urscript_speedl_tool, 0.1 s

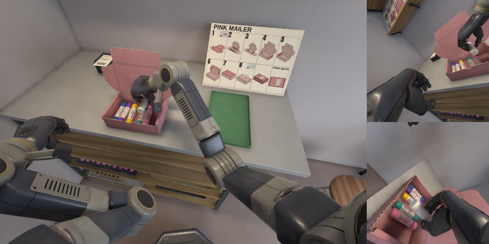R -155 450 491, -8 93 36, -97 -16 19, 21, tips 15 27 124, 22 63 126, 4 63 125, -13 58 121, -28 58 109. L -344 394 270, -10 93 36, 24 38 -89, 29, tips 15 -25 124, 21 -69 125, 4 -68 125, -12 -69 122, -27 -71 109. Base. Head -6 50. Camera 1416, 0 77 64, 100 0 0

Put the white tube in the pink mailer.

speedl(in_tool([0.043, 0.017, 0.126, 0.00, 0.00, 0.00]), a=5) # right
rq_move(239) # right
set_thumb([0.000, 0.000, 0.000]) # right
set_index([0.000, 0.000, 0.000]) # right
set_middle([0.000, 0.000, 0.000]) # right
set_ring([0.000, 0.000, 0.000]) # right
set_little([0.000, 0.000, 0.000]) # right
speedl(in_tool([0.000, 0.000, 0.000, 0.00, 0.00, 0.00]), a=5) # left
rq_move(179) # left
set_thumb([0.000, 0.000, 0.000]) # left
set_index([0.000, 0.000, 0.000]) # left
set_middle([0.000, 0.000, 0.000]) # left
set_ring([0.000, 0.000, 0.000]) # left
set_little([0.000, 0.000, 0.000]) # left
set_base([0.000, 0.000, 0.00])
set_head([0.00, 0.00])
